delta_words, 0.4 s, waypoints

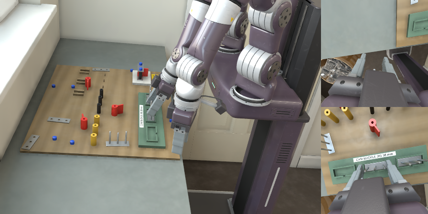R 40 695 1147, -40 92 -2, -6 0 100, 68. L 119 608 821, 0 100 0, 29 0 96, 50. Base. Camera 759, 5 52 85, 99 -11 0

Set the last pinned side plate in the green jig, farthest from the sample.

R right 1 up 25 away 6 tipright 1 L left 21 down 6 away 18 cw 5 open 22 B500500500
